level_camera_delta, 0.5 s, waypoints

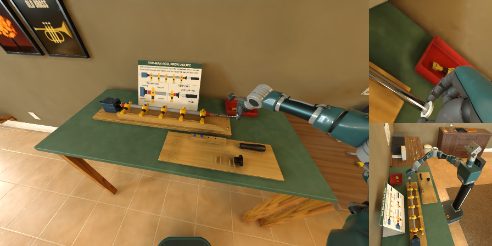R 297 456 520, 0 100 0, 18 0 98, 13, tips 15 27 125, 15 66 125, 6 45 63, -10 43 56, -22 42 51. Base. Head 0 44. Camera 529, 0 70 72, 100 0 0

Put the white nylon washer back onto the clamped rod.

R405501517500500500487t501510498i502490498r500500500l500500500 B500500500
